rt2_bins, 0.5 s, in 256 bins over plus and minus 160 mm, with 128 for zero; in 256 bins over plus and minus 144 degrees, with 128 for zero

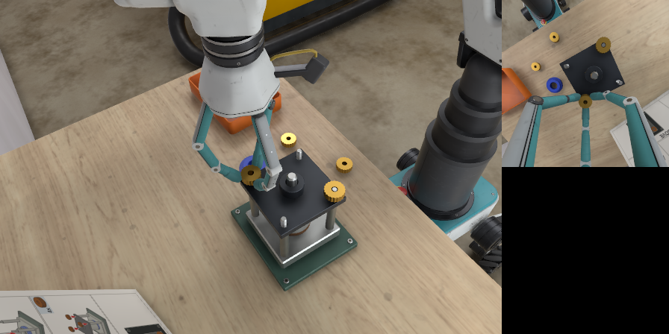R 604 56 133, 0 0 -100, 84 54 0, 22, tips 0 -17 198, 15 8 199, -14 9 199. Camera 750 373 594, -26 -56 -79, -86 51 -8

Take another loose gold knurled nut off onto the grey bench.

0 131 128 149 128 128 118 245 128 127 129 128 128 128 128 128 129
